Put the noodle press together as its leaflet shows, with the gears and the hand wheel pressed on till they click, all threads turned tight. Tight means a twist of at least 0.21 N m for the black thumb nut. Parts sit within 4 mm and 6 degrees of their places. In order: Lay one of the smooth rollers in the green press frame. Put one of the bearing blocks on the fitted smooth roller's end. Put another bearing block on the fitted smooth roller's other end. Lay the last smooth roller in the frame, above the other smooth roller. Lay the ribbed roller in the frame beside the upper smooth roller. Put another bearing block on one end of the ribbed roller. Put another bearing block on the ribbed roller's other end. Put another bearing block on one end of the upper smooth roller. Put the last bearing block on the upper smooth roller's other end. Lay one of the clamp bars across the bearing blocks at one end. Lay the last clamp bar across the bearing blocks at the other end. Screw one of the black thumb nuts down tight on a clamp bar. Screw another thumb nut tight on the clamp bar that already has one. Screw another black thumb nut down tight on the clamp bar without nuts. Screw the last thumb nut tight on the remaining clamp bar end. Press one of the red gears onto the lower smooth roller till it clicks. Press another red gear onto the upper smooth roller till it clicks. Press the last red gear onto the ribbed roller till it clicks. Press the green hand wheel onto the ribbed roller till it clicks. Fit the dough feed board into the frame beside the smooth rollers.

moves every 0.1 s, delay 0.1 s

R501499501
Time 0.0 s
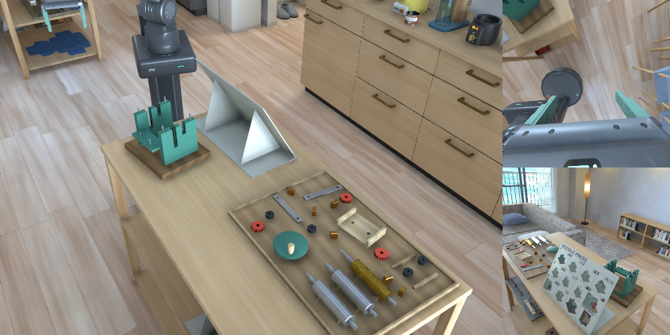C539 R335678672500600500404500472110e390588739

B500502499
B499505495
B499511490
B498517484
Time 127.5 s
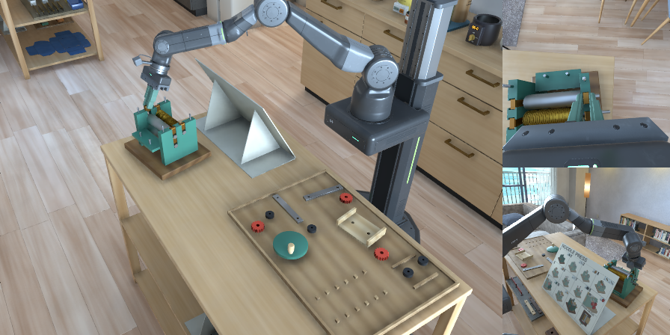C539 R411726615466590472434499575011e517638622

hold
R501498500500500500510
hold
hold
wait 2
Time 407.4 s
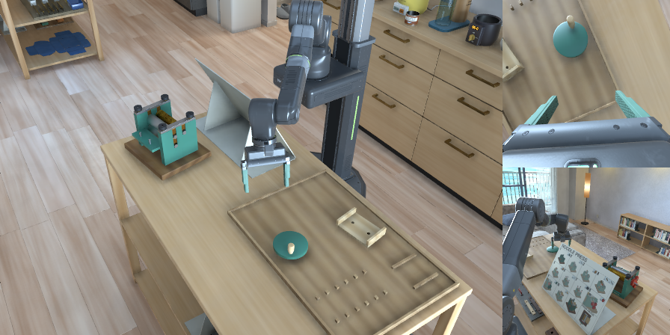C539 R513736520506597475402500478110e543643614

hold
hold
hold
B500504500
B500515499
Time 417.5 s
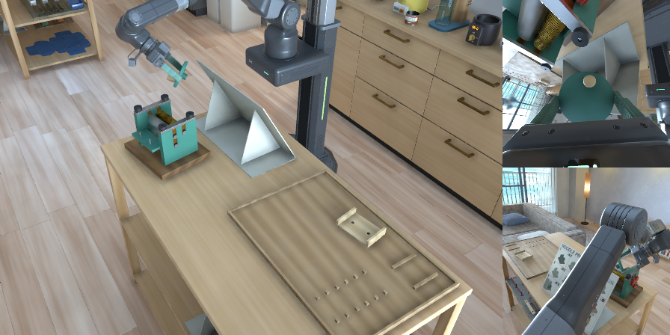C539 R442703631573566484500523597099e470629691

hold
R491501506500506498500
R480505511500513497500
R466511517499521495500
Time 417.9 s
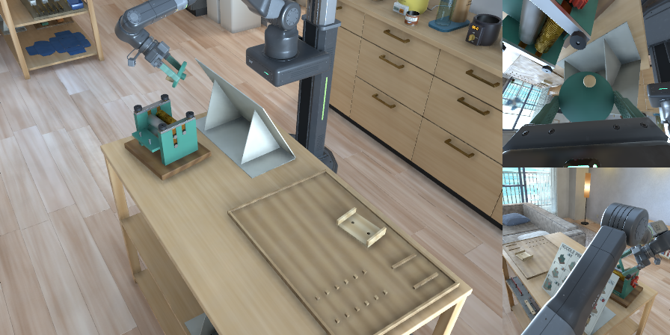C539 R439704633573565480506523597099e469629692

R456515520497526493500
R450521519496527491500
R448527516495525490500
R449533511493522490500
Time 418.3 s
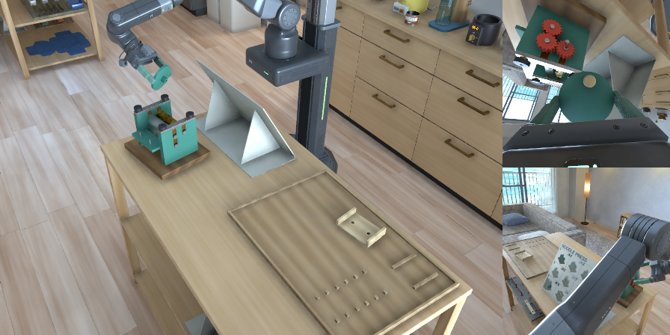C539 R419712640567555451544524587099e458633702

R453536508491518490500
R462539505489514489500
R474539502488510489500
R493530494489505491500
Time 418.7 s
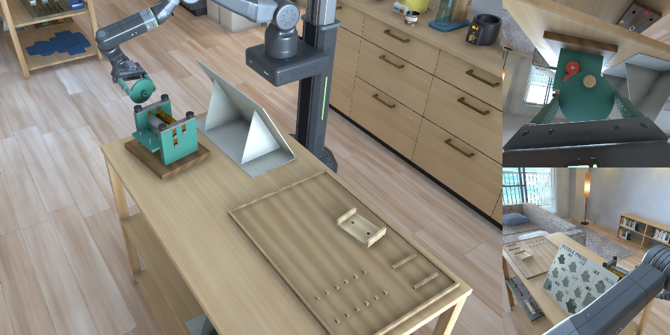C539 R400729643560536429567525570099e442653710

R509517487492502494500
R514507486
R511501490
hold
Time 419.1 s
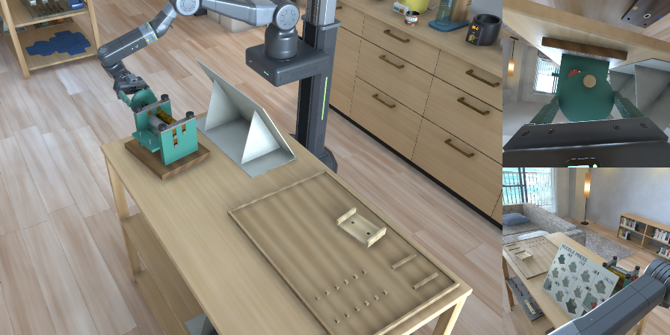C539 R402736638560525424571526565099e438664709

R502499499
hold
hold
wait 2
R502499500
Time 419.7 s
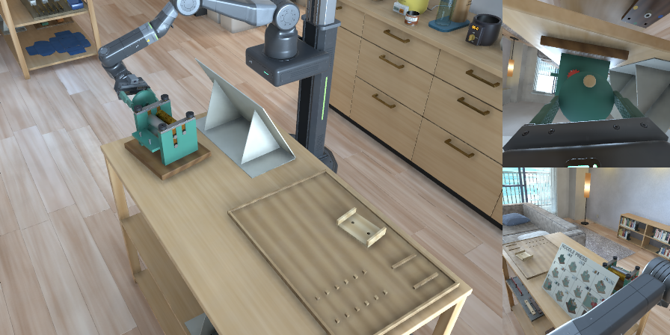C539 R403736638560525424571526565099e439664708

R502499499
hold
R501499500
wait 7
R502498500
R503498498
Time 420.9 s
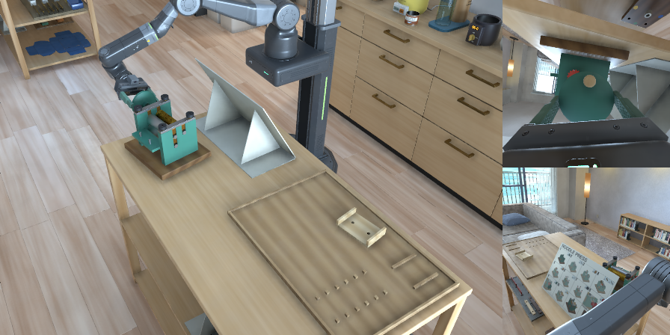C539 R403736637560525424571526565099e439664708

R505498496
R505498496
R505497496499501500500
R504497497
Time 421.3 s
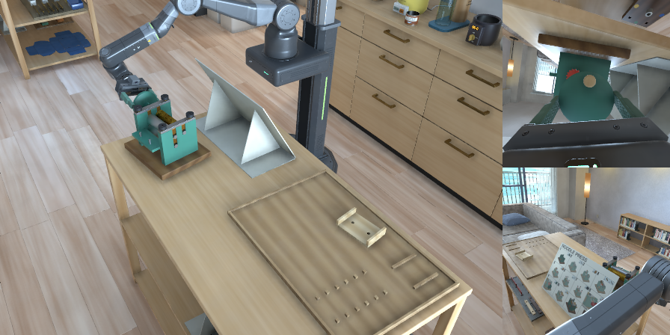C539 R405736636560525424571526565099e439663707

R505497497
R505498496
R504498496
R504498496
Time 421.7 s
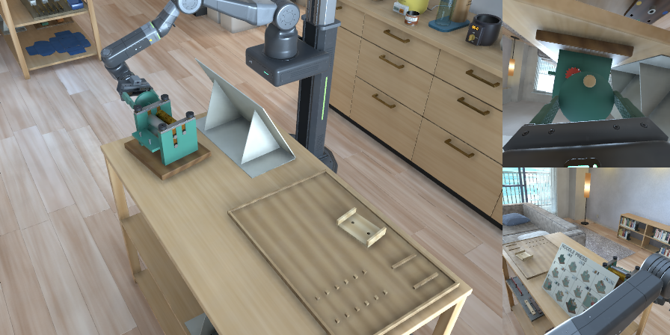C539 R406735634559525424572526564099e440661706

R505498496
R505499496
R505499496
R505499496
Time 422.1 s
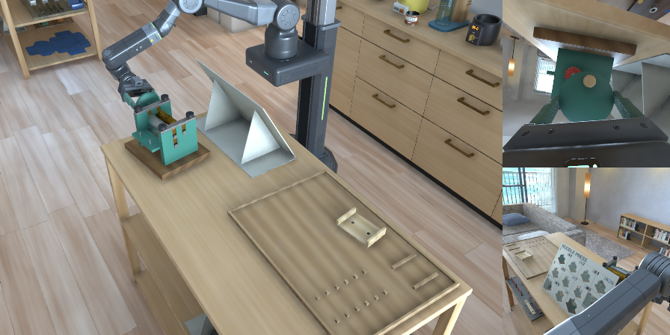C539 R408735632559525424572526564099e441661705

R505498496
R505498496
R505499496
R506499495500500499500
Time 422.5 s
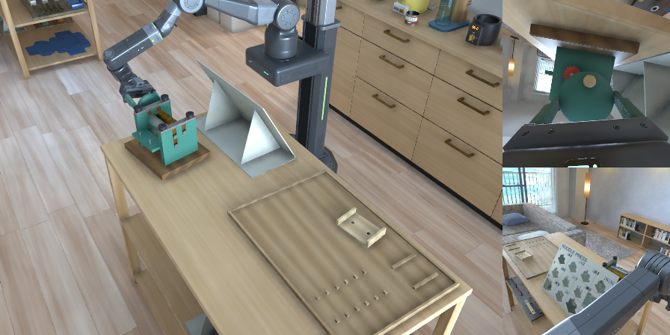C539 R409735631559525423572526564099e442660704

hold
hold
R503498498
R502498500
R500498501
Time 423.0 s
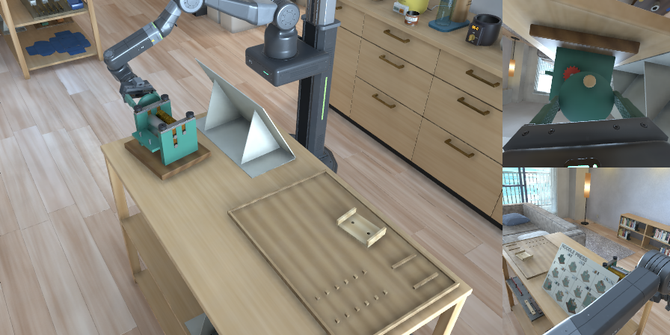C539 R409735630559525423572526564099e442659704

R500498502
R500498502
R500498502
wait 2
R501499501500500500510
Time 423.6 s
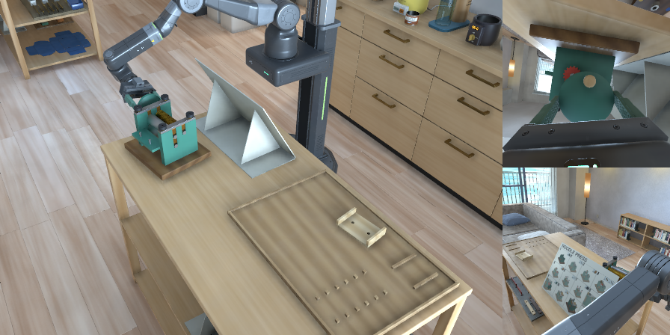C539 R409735630559525423572525564099e442660704

R502499499
hold
hold
hold
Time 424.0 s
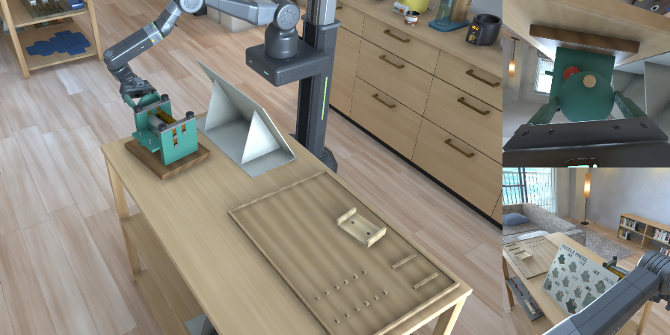C539 R409735630559525423572525564109e442660704

hold
hold
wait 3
R494496510
R487491519500500501500
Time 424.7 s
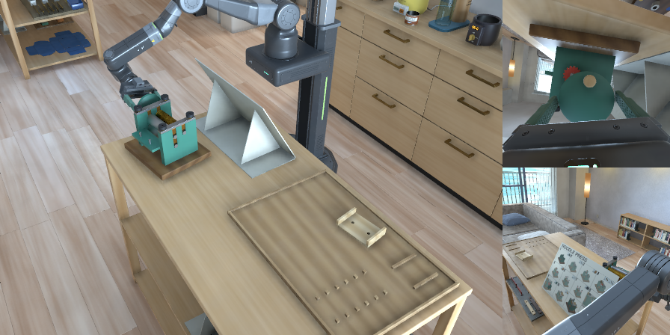C539 R409735630559525423572525564109e442660704

R484481523504500503500
R489472519508499506500
R509466505511496510500
R530466489512492511500
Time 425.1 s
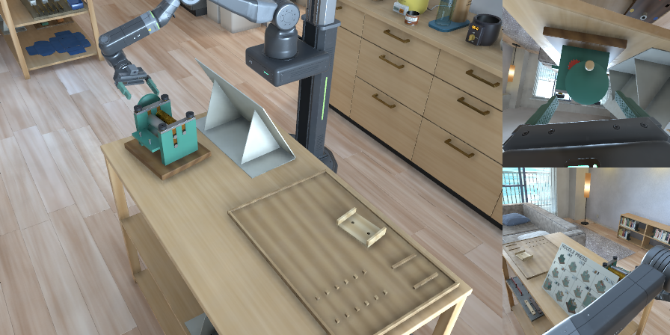C539 R404726639558535426570525567109e442654709

R543467480512490511500
R546470479511489511460
R549470478509488511460
R551470477509487511460
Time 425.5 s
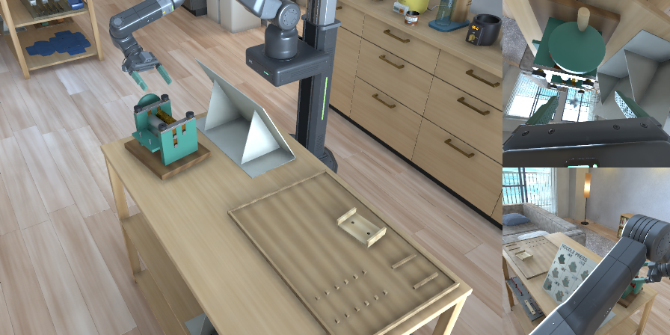C539 R422712631560556443555523580109e457634703

R552471477508487512500
R553472477507487512460
R553474476507487512460
R553475475506487513460
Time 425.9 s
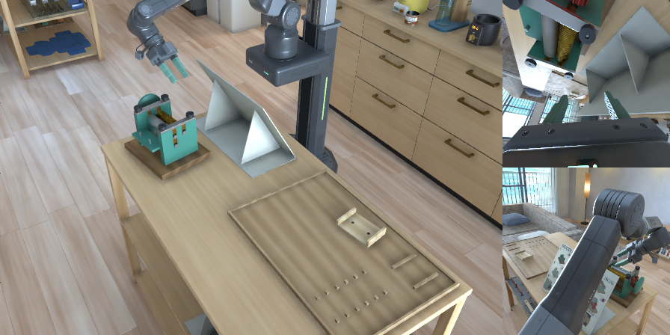C539 R444700620558572462534521592067e476620696

R554478475506486513467
R554480475505486514500
R554483474504486514500
R554486474503486514500
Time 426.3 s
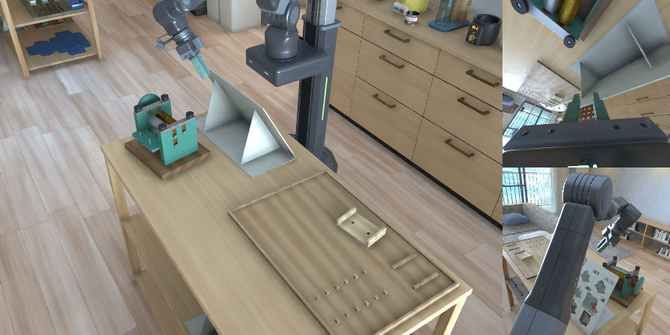C539 R468691609547586480510518598024e495612690

R555491473502486515500
R555494473502486515500
R555498473501486515500
R554504472500486515500
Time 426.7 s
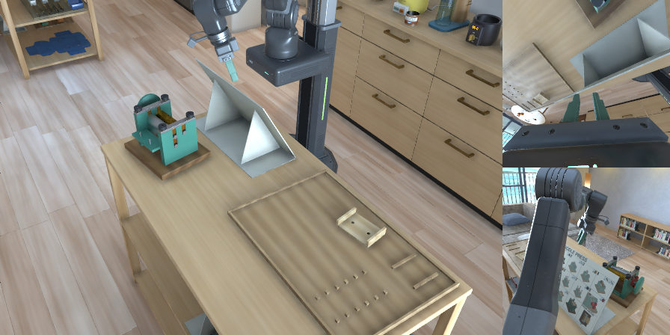C539 R492688597530595492485513598024e512611685

R554511472499486515500
R553517472499486515500
R551524473498486514500
R548530474498487513500
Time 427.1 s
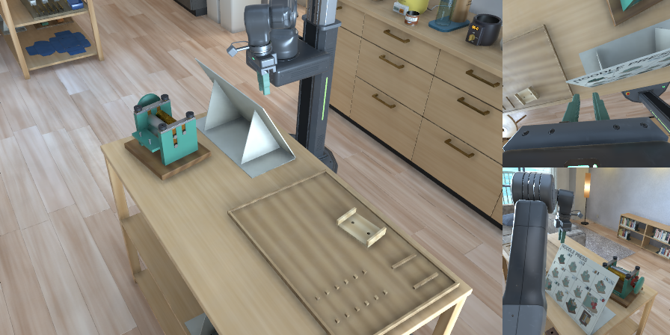C539 R515694584509599495462508592024e528615677

R545535476497488512500
R542540477496488511500
R538544479496489510500
R535546481496491509500
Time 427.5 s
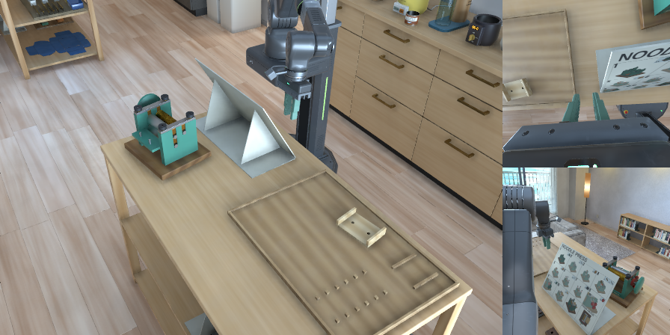C539 R534711573492599491444503583024e543624668

R531547483496492508500
R526546485496492507500
R518539490497494504500
R511531494498497502500
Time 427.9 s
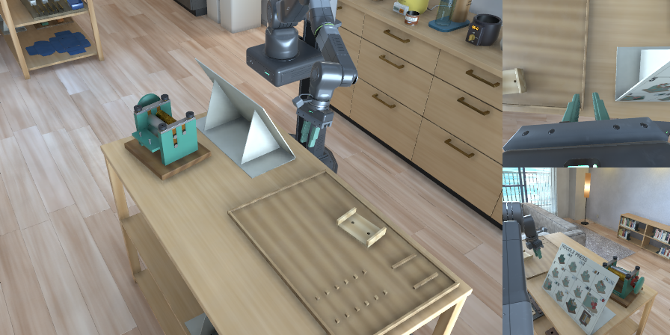C539 R548731565482597485434500575024e554637661

R504520498
R502513500499499501500
R500505501
R500502501
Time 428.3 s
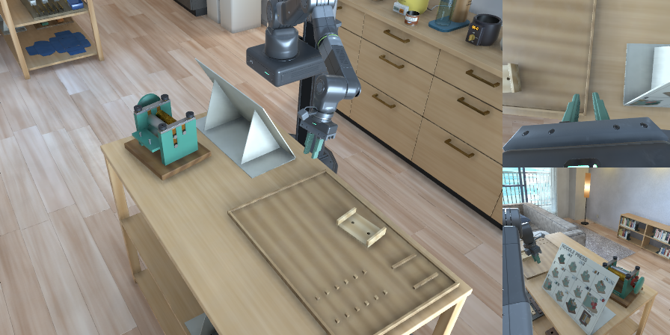C539 R550739564481597483433500574024e556643658

hold
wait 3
R499499502
hold
hold
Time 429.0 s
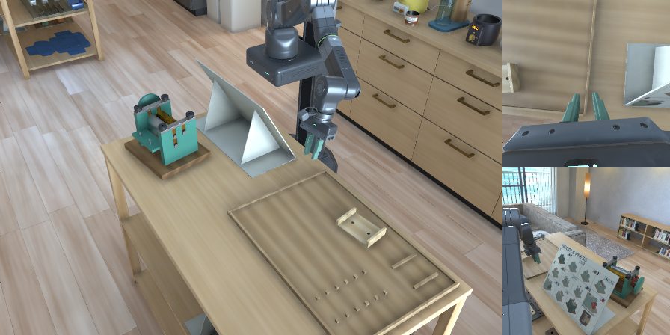C539 R549740564481597483433500574024e556643658

R499499501
hold
hold
B500503500
B500510500
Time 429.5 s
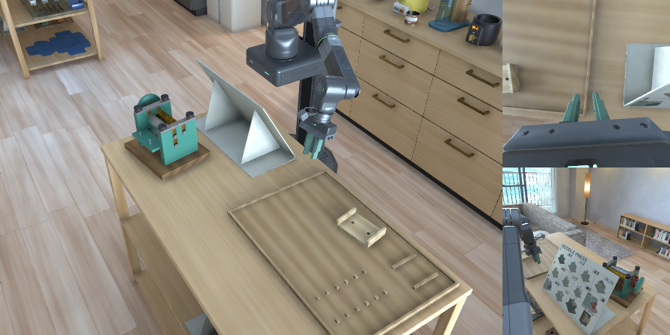C539 R549740564481597483433500574024e556643658

B499520500
R501500500 B499530500
B499540500
B499548500
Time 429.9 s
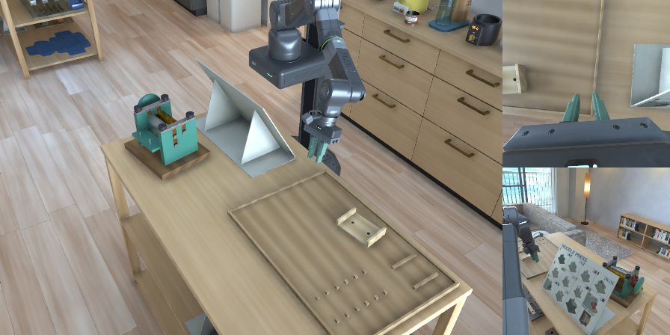C539 R552740559481597483433500574024e561644651

B499554500
B498558500
B498561500
B498562500
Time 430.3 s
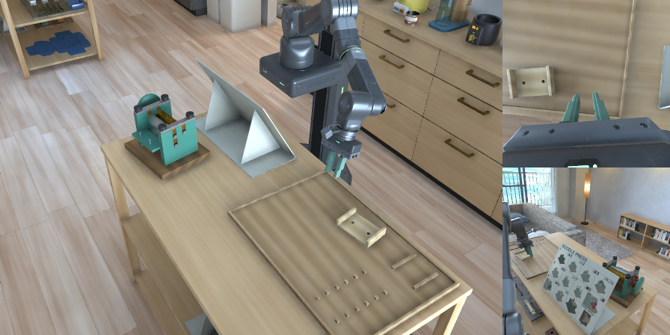C539 R566740538481597483433500574024e573643632

B499562500
B499559500
B498554500
B498548500
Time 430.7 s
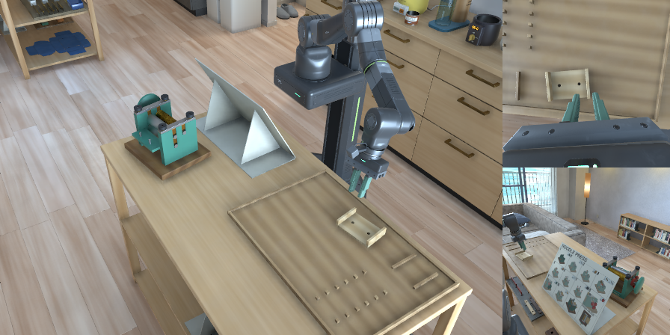C539 R581740516481597483433500574024e588643610

B499540500
B500531500
B500521500
B499511500
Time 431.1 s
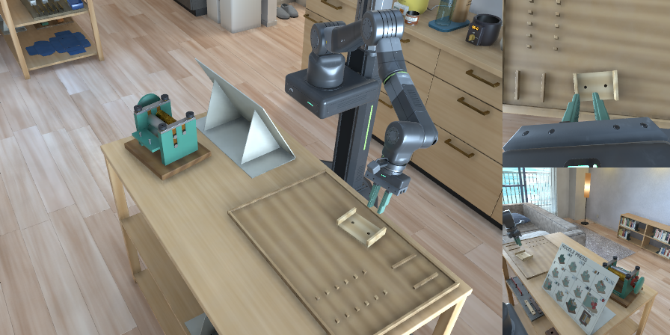C539 R591740501481597483433500574024e598643595

hold
hold
hold
hold
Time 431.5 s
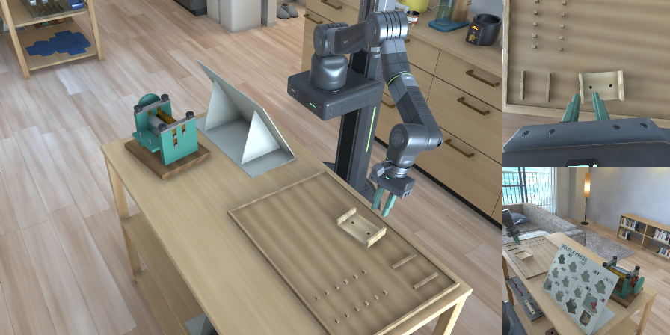C539 R592739499481597483433500574024e600643593

hold
hold
R500500501
R502505498
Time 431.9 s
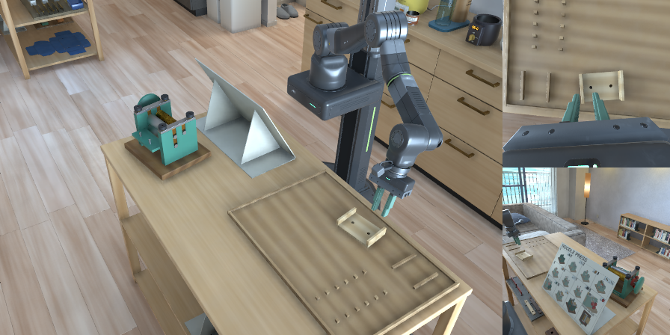C539 R593740499481597483433500574024e600643593

R504511494
R504514493500501500500
R502513495
R500510497
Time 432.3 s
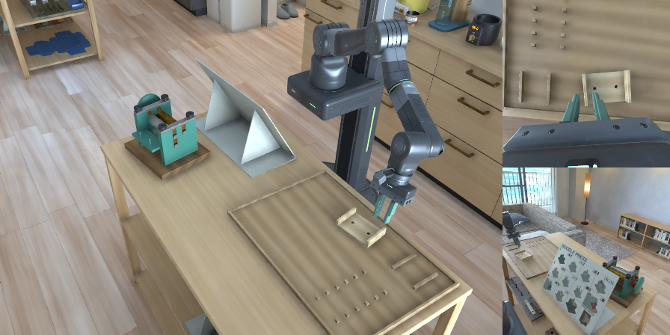C539 R594745496480597483433499575024e601648590

R499507499
hold
hold
hold
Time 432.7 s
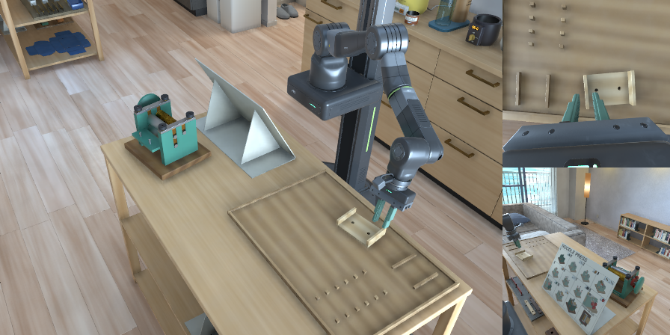C539 R594748496480597483433500575024e601651589

R500499501
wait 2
R497510499
R494520496
R493525496
R495523496499500499500
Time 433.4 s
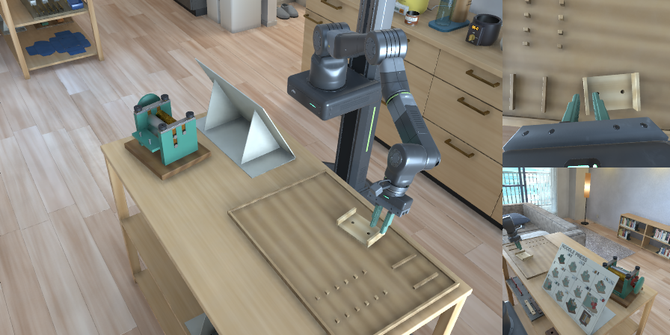C539 R592753494480597483433499575024e600655587

R496518498
R497512499
R498506500
hold
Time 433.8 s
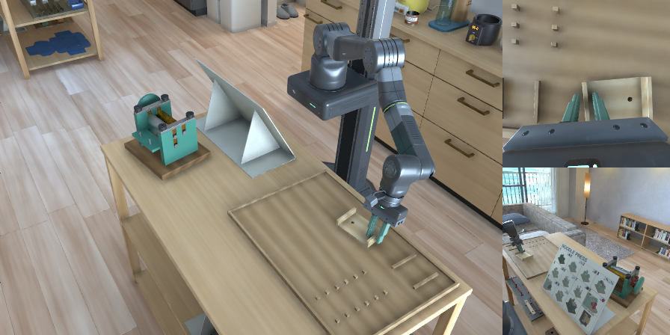C539 R591760493481597483433500575024e600660585

hold
R500498501500500500476
hold
hold
hold
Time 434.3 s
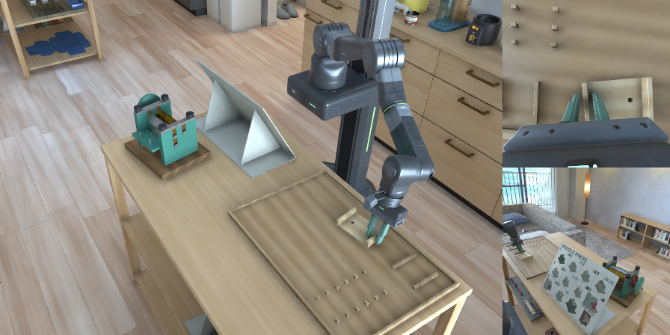C539 R591761493481597483433500575024e599661585

hold
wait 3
R497488502
R492476504
R478467510
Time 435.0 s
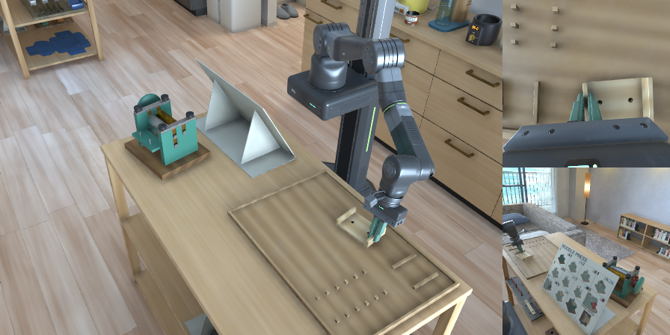C539 R590759493481597483433500575007e599660585

R464466515501500499500
R454466518502500499500
R450469520502500499500
R448471522502500499500
